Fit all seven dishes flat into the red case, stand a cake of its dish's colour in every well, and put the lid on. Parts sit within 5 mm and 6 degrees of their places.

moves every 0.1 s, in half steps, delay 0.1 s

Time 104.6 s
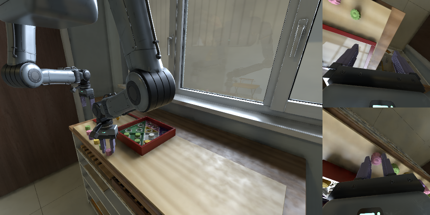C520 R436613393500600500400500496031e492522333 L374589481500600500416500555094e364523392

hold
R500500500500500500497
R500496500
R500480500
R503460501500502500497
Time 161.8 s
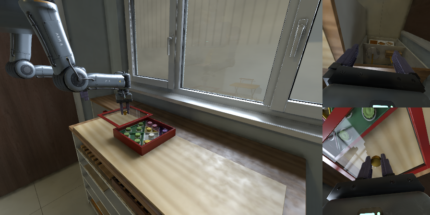C520 R442594466499600500407499463027e412526388 L342589532500600500433500574094e310523449

R574498430
R572500432
R571500435
R569498435
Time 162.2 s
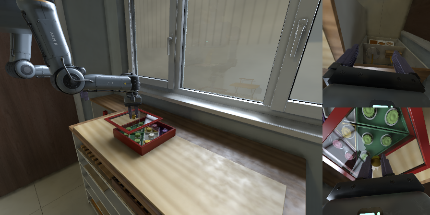C520 R458595451499600501407499463027e412526383 L342589532500600500433500574094e310523449

R560500445
R548502455
R536504467
R523506480
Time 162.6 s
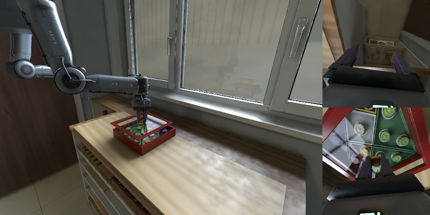C520 R472595438499600500407499463027e417525380 L342589532500600500433500574094e310523449

R510504491
R503500497
hold
hold
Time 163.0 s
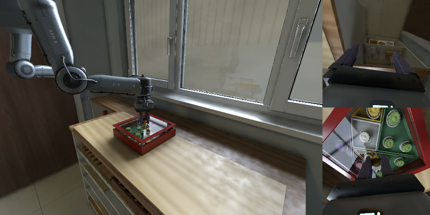C520 R475596435499600500407500463027e419525378 L342589532500600500433500574094e310523449

R499506503500502500500
R499514503
R498516501
R499512498
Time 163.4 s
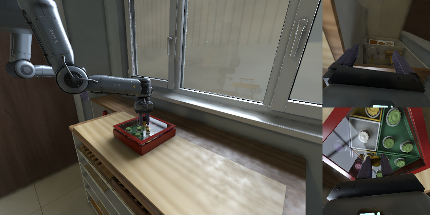C520 R474598436499600500407499464027e420524377 L342589532500600500433500574094e310523449

R500510500
R500508500
R500504500
hold
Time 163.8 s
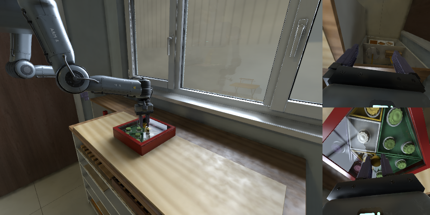C520 R474601436499600500407499464027e421524376 L342589532500600500433500574094e310523449

hold
hold
R500500500500500500517
hold
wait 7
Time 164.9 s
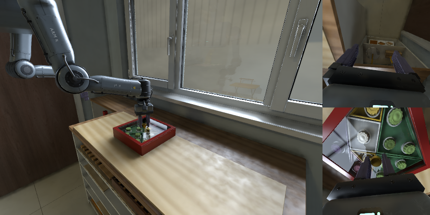C520 R474601435500600500407500464040e421524375 L342589532500600500433500574094e310523449

hold
R500492500500500500540
R501474502500500500540
R503450503500500500536
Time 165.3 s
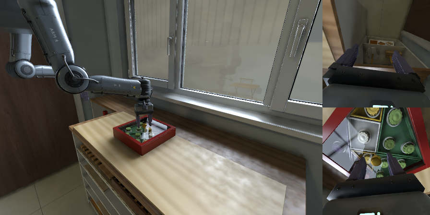C520 R474599435500600500407500464065e421524376 L342589532500600500433500574094e310523449

R506428504e447510574
R519422506e447504595
R540434512e487494588
R555452514
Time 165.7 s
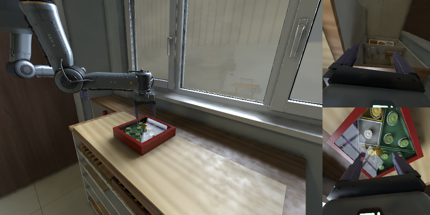C520 R477584437500600501407500464093e411525390 L342589532500600500433500574094e309523449

R551470513
R530484507
R509494503
hold
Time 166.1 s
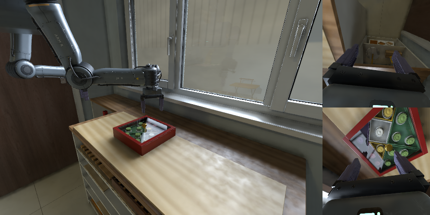C520 R486578439499600500407500464094e416523399 L342589532500600500433500574094e310523449

hold
R502500499
hold
hold
